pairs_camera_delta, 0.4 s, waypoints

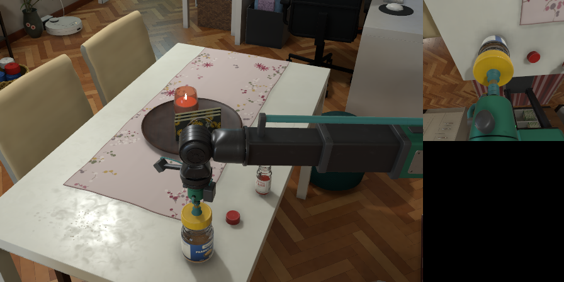R -34 165 990, -1 81 59, 24 -57 78, 0. Camera 1607, 0 -81 -59

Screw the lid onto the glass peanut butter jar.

position x=+0 y=+7 z=+6
